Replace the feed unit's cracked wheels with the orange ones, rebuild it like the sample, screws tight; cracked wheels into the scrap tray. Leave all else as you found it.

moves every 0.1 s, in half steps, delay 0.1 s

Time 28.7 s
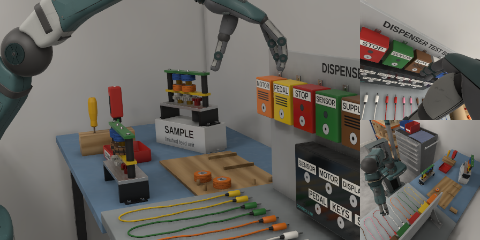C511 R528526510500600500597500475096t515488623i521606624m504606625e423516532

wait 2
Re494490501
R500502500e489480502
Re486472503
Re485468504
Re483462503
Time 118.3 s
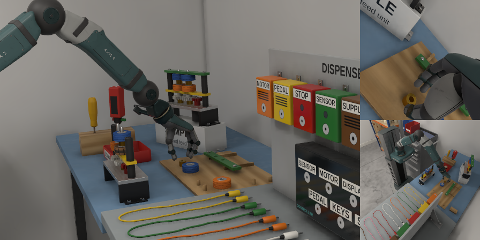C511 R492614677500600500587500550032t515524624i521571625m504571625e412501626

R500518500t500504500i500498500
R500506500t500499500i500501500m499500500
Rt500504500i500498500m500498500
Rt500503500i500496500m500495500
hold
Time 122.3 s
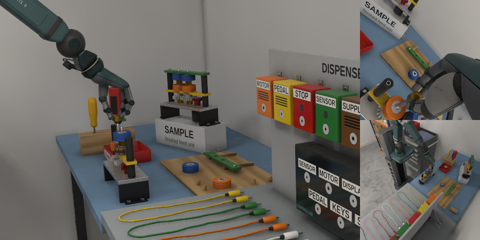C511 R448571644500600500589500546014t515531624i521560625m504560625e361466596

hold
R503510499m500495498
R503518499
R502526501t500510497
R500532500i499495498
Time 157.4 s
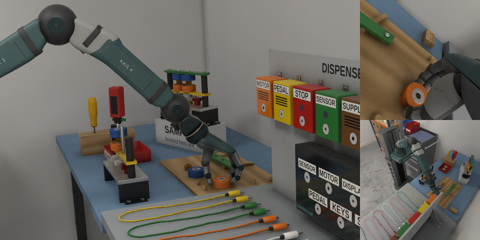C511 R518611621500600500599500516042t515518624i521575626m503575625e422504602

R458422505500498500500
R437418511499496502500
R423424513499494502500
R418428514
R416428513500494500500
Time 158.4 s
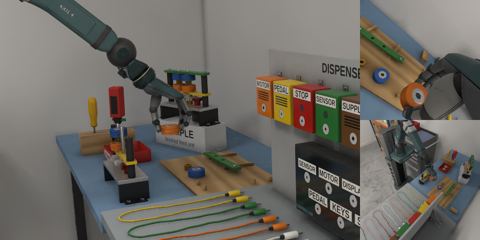C511 R479572627501600500597499525042t515518624i521575626m503575625e381471598

R398472518501490503500
R398488518499490502500
R404498517499490502500
R431508513499492502500
R459514511499494502500
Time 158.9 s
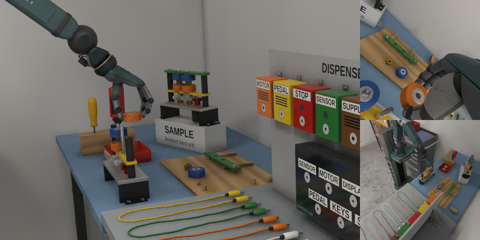C511 R456568631501600500594500533042t515518624i521575626m503575625e361466594

R484512506
hold
hold
R499500502
hold
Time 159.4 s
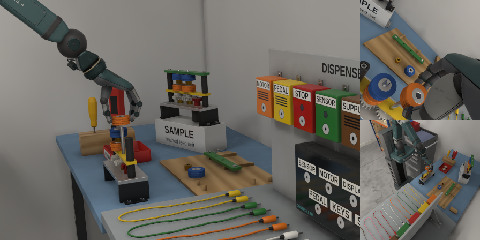C511 R453570632500600500594500535042t515518624i521575626m503575625e360466594

R499508502
R498516503
R499524504500500500500
R499528502
R500542500
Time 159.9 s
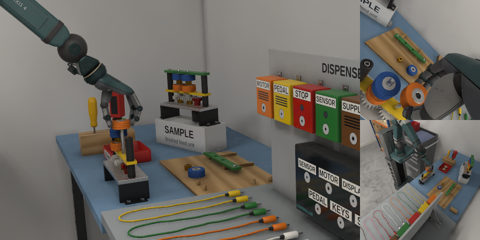C511 R453575632500600500594500535042t515518624i521575626m503575625e363466595

R500554500
R500558500
R500554500
R498542499
R500528500t500513498i500491498m501496499
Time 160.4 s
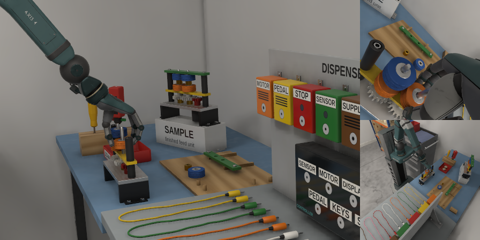C511 R453589632500600500594500535042t515518624i521575626m503575625e374469599

R500514500t500504500i500497500m500498500
Rt500499500i500501500m500501500
Rt500497500i500503500m500503500
Rt501495500i500505500m500505500
Rt501495500i500506500m500506500
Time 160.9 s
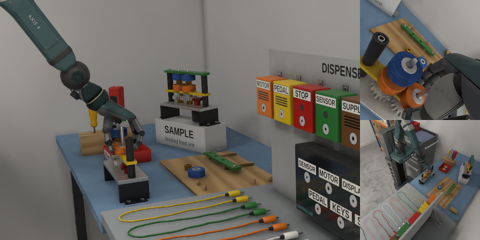C511 R453591632500600500594500535048t515515625i521578626m503578625e376469600

Rt501497500i500504500m500503500
hold
Rm501500500
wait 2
R500484500
R500464500t500505500i500494500m500495500
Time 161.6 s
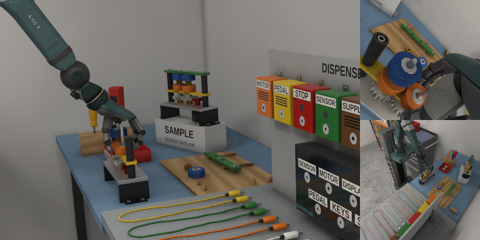C511 R453589632500600500594500535055t515512625i521582626m504581625e375469599

R499436502i500490500
R499418502t500505500i500495500m500495500
R507414504500500500500t500504500i500495500m500495500
R518426512500498500500t500504500m500495500
R541458533500496500500t500504500
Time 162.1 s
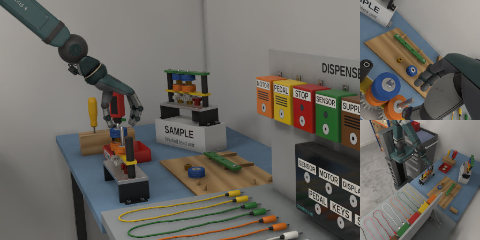C511 R454570634500600500594500535040t516518625i521573626m504573625e362466595

R563490550500494500500t500503499i500497499m500499499
R576516559500494500500t500508498i500495498m500497499
R578532560500494500500t499501500i500501500m499500500
R570550557m500500501
R564564551501496498500i500503501
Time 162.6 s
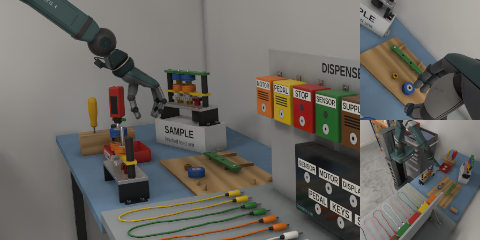C511 R473574648499600500592501540034t515523624i521571625m504571625e382472604

R559574548501496498500t500499500
R556578545
R556578545501498498500
R556578545501496498500
R553578543
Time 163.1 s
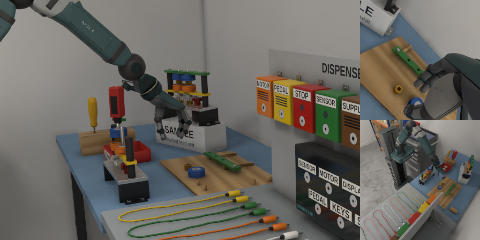C511 R489594660499600499590501543035t515522624i521572626m504572626e403486615

R547574537501498498500
R530560523
R514542512
R502522504
R500508500
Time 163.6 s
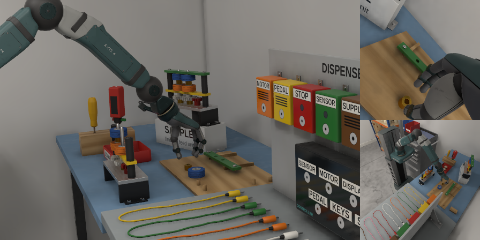C511 R496608666500600500590500544035t515522624i521572626m504572626e412498620

hold
hold
R498514499
R498526499i500499500m500499500
R498534499t500504499i500497499m500498499
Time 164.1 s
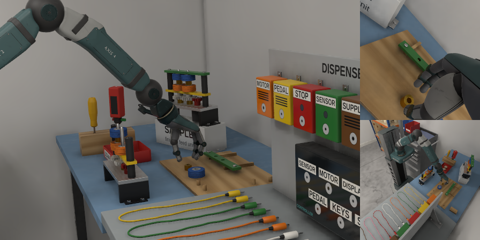C511 R496612665500600500590500544035t515522624i521571626m504571626e413499621

R498530499t500503500i500498500m500498500
R498518499t500504500i500497500m500498500
Rt501508499i500495499m500497499
Rt500501500i500498500m500499500
Rt500502500i500496500m500495500
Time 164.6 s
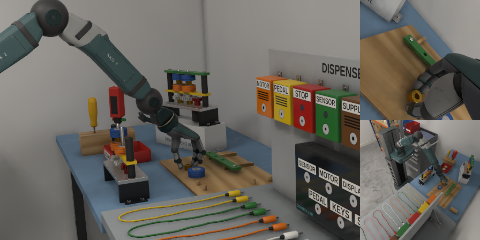C511 R496615665500600500590500544024t516529623i521566625m504568625e414501621

Rt499501501
Ri500496500m500495500
Rt500503500i500496500m500495500
Rt500504500i500496500m500495500
Rt501500500i500496500m500495500
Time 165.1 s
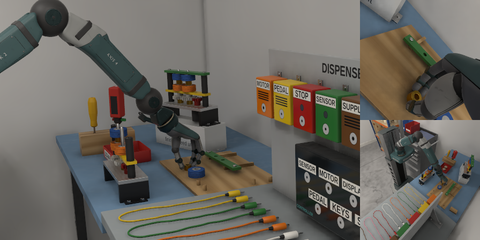C511 R496615665500600500590500544017t515529624i521562625m504562626e414501621

Rt500503499i500499499m500500499
Rt501508498i500497499m500499499
Rt501514496i499495498m500498498
Rt501513496i499493498m500496498
Rt500510497
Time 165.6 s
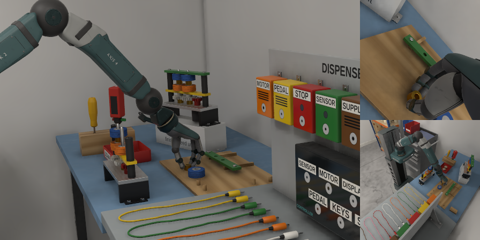C511 R496615665500600500590500544015t516532624i521561625m504562625e414501621

Rt500507499i500494499m500496499
hold
Rt500508498i500495498
hold
R500498500
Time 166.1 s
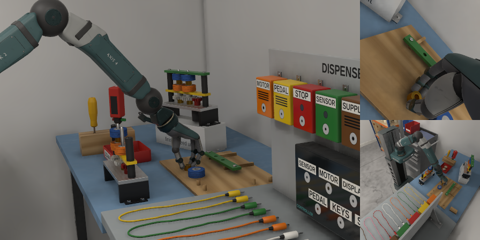C511 R496615665500600500590500544015t515531624i521560625m504561625e414501621

R500482500
R497460498
R485434487
R470416477
R456408465500502500500
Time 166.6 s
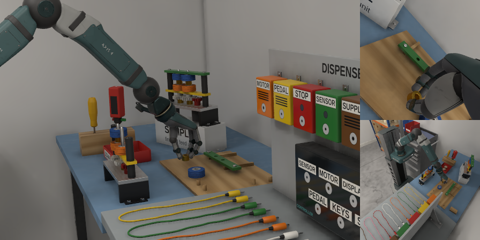C511 R491600662500600500590500544015t515531624i521560625m504561625e408492618

R448410460t500510497i499495499m500496498
R444412455499504502500t500512496i499494498m500495498
R442412453499504502500i499493498
R442412453m501495498
R441418452499504502500t500511497
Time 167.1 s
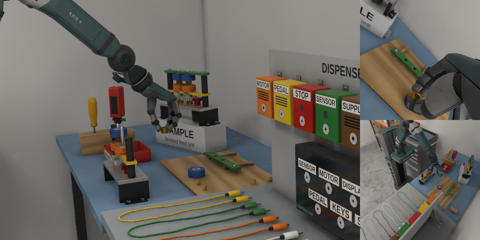C511 R477578651501600500591499541014t515532624i521561625m504561625e387474607

R433436445499506502500
R423458438499506502500
R417480434499506502500
R422496437499506502500
R444508455499506502500
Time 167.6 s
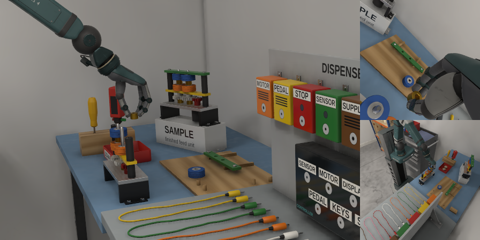C511 R455569635500600500593499536014t515531624i521560625m504561625e364466595

R469514471
R487512487t500510497i500495498
Rt500508498i500496499m500496498
hold
hold
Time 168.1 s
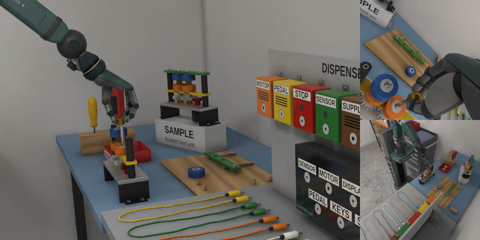C511 R453571632500600500594500535015t515531624i521561625m504561625e361466594

R501510498
R498518499
R500526500
R500532500
R500544500
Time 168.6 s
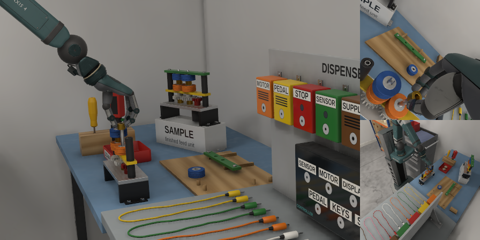C511 R453576632500600500594500535015t515531624i521560625m504561625e364466595

R498550499
R498542499
R500528500t500506498i500496499m500497499
R500514500t500502500i500499500m500499500
Rt500499500i500501500m500501500
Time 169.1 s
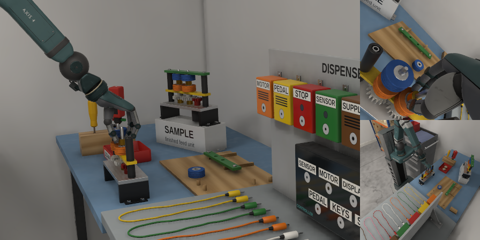C511 R453585632500600500594500535016t515530624i521561625m504562625e371468598

R498500499t500497500i500503500m500503500
Rt500495500i500505500m500505500
Rt500495500i500507500m500506500
Rt500497500i500505500m500504500
hold
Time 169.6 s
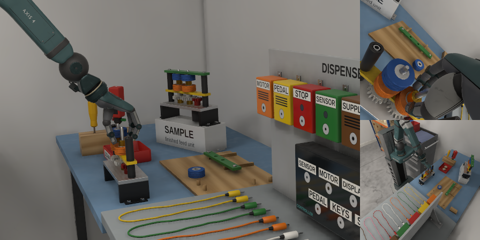C511 R453585632500600500594500535028t515525624i521568625m504568625e371468598

hold
hold
R500484500t501494500i500506500m500506500
R500462500t501484500i500516500m500516500
R502436501t500485500
R506420502t500490500
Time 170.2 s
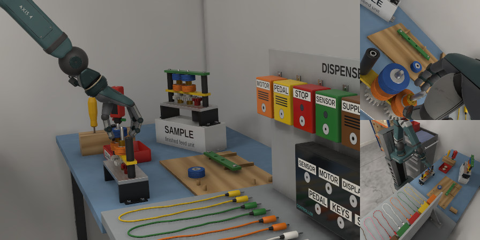C511 R453578632500600500594500535053t515513624i522582626m504582626e365466596

R530434509
R555462518
R581494526500502500500
R593516530
R593538530
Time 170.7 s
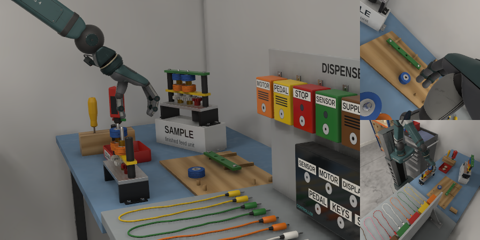C511 R471571638500600500594501534060t515509624i522584625m504585625e374468599

R587558528
R579574527
R571582524501502498500
R567584522
R567584522
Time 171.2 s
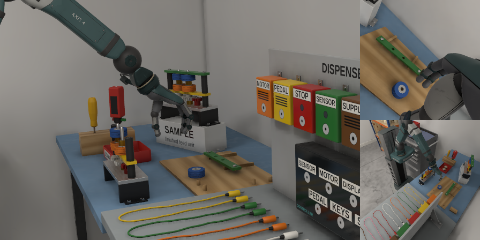C511 R489588644499600500594501534060t515509624i522584625m504585625e399481607

R566584521
R558580518
R538566511
R518546505
R504524501
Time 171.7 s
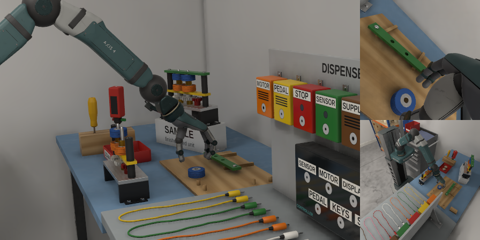C511 R502607648499600500594501533060t515509624i522584625m504585625e414496613

R501508498
hold
hold
R499514502
R497528501t500502500i500499500
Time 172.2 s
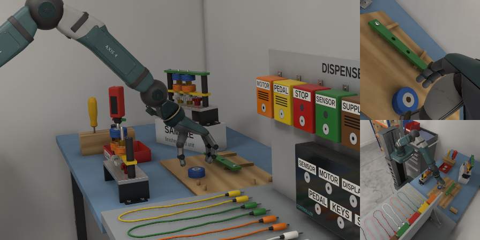C511 R502609648500600500594500533060t515509624i522584625m504585625e414497613

R499534502t500506500i499496500m500498500
R500530500t500501500i500499500m501500500
R500518500t500507500i500496500m500497500
Rt500499500i500499500m500498500
hold
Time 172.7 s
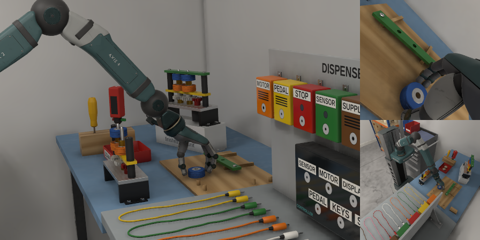C511 R502615648500600500594500533052t515514624i521581625m504582625e417500614

Rt500505500i500494500m500494500
Rt500511500i500488500m500488500
Rt500511500i500488500m500488500
Rt500501500i500499500m500501500
Rt501509499i500498499m500501499
Rt501515497i499494498m500499498
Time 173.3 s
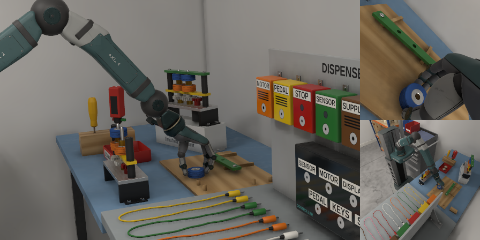C511 R502615648500600500594500533044t515516625i521575626m504576626e417500614

Rt501516497i499491498m500496498
Rt501516497i499487498m501493499
Rm501493499
hold
Rt501516497i500488498
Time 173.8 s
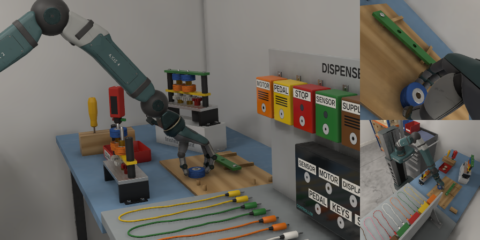C511 R502615648500600500594500533042t515519625i521575626m504576625e417500614

R500498500
R498482499
R497462498
R483434493
R466414489
